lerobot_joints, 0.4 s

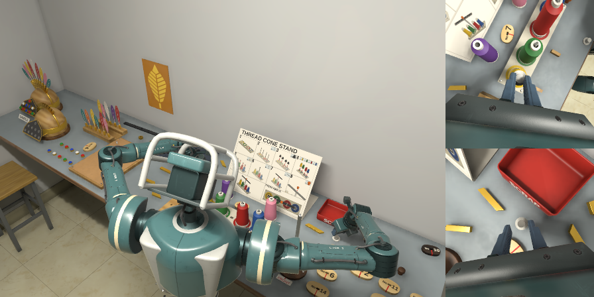R joints 101 83 -121 93 -77 48 -29, 463 -459 54, 35 22 -91, 54 -84 1, 34. L joints 101 41 -104 90 -62 67 -53, 502 126 164, -3 -43 -90, -100 9 0, 16. Torso joints 410. Base. Camera -644 -302 1204, 78 23 -58, 27 -96 -2
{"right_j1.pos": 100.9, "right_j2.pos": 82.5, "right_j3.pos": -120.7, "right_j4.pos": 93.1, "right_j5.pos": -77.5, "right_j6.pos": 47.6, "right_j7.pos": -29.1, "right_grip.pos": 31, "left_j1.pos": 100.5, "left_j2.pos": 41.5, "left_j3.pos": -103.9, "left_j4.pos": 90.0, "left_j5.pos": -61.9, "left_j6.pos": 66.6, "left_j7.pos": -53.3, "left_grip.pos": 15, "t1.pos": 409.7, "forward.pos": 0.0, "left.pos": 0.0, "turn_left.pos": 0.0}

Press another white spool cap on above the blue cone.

{"right_j1.pos": 96.8, "right_j2.pos": 79.7, "right_j3.pos": -121.7, "right_j4.pos": 90.4, "right_j5.pos": -75.7, "right_j6.pos": 42.8, "right_j7.pos": -30.5, "right_grip.pos": 23, "left_j1.pos": 98.6, "left_j2.pos": 41.1, "left_j3.pos": -104.4, "left_j4.pos": 89.4, "left_j5.pos": -62.9, "left_j6.pos": 65.3, "left_j7.pos": -54.0, "left_grip.pos": 0, "t1.pos": 409.0, "forward.pos": 0.0, "left.pos": 0.0, "turn_left.pos": 0.0}
